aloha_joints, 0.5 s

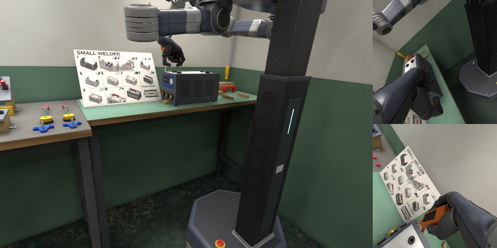R joints -18 97 -66 63 56 -91 47, 490 197 1162, 0 -3 -100, 89 45 -1, 36, tips 13 20 124, 22 70 125, 4 71 125, -12 72 122, -27 68 109. L joints 95 82 -80 119 121 -87 -64, 282 258 1031, 0 0 -100, 0 100 0, 16, tips 17 -25 106, 17 -69 107, 7 -43 74, -10 -41 66, -21 -39 60. Torso joints 598. Base. Camera -561 746 1104, 78 -53 -34, -55 -83 5
[1.660, 1.432, -1.397, 2.084, 2.117, -1.510, -1.116, 0.17, 0.017, -0.025, 0.106, 0.017, -0.069, 0.107, 0.007, -0.043, 0.074, -0.010, -0.041, 0.066, -0.021, -0.039, 0.060, -0.307, 1.696, -1.160, 1.096, 0.981, -1.595, 0.817, 0.38, 0.013, 0.020, 0.124, 0.022, 0.070, 0.125, 0.004, 0.071, 0.125, -0.012, 0.072, 0.122, -0.027, 0.068, 0.109, 0.598, 0.000, 0.000, 0.000]

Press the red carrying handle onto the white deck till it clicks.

[1.663, 1.432, -1.397, 2.087, 2.117, -1.510, -1.116, 0.17, 0.017, -0.025, 0.106, 0.017, -0.069, 0.107, 0.007, -0.043, 0.074, -0.010, -0.041, 0.065, -0.021, -0.039, 0.060, -0.298, 1.700, -1.146, 1.104, 0.991, -1.589, 0.786, 0.22, 0.022, 0.055, 0.113, 0.020, 0.053, 0.120, 0.004, 0.060, 0.121, -0.012, 0.066, 0.120, -0.027, 0.069, 0.109, 0.598, 0.000, 0.000, 0.000]
